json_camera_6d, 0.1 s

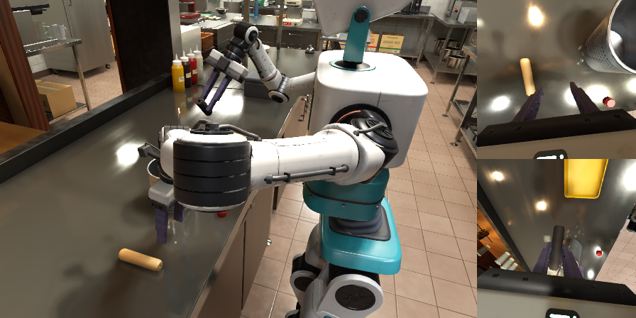R -108 -177 1021, -51 84 18, 80 54 -26, 26. L -171 171 785, -17 81 57, 35 -49 80, 70. Base. Camera 620, 2 -85 -52
{"right": {"position": [-0.108, -0.177, 1.021], "rotation": [0.314, -0.012, 0.949, 0.799, 0.544, -0.258], "gripper": 0.026}, "left": {"position": [-0.171, 0.171, 0.785], "rotation": [-0.922, -0.333, 0.199, 0.349, -0.489, 0.799], "gripper": 0.070}, "base": [0.000, 0.000, 0.000]}

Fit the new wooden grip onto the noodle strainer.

{"right": {"position": [-0.094, -0.162, 1.071], "rotation": [0.292, -0.229, 0.929, 0.868, 0.471, -0.157], "gripper": 0.000}, "left": {"position": [-0.210, 0.186, 0.750], "rotation": [-0.909, -0.383, 0.165, 0.350, -0.486, 0.801], "gripper": 0.070}, "base": [0.000, 0.000, 0.000]}
